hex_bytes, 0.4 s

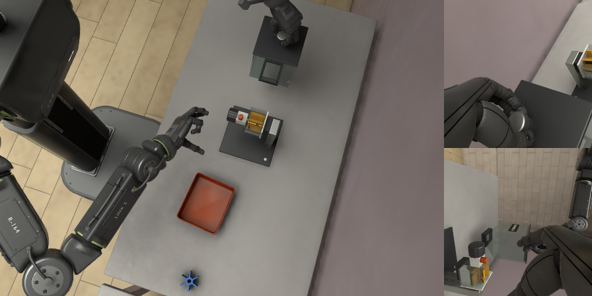R -51 983 296, 77 64 5, 5 -14 99, 81, tips 13 -11 103, 20 89 104, 5 90 105, -9 33 56, -18 32 50. L 161 967 559, -1 100 0, -73 0 68, 19, tips 13 -22 104, 20 -53 105, 5 -55 105, -9 -36 47, -18 -35 42. Base. Camera 1251, 0 97 25, 100 0 0

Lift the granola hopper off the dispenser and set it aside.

8008008008008008000008008008008008008008008008008008008008008008007CB81D9EB800800800F207F47FC7FF800800800800800800800800800800800800800800800
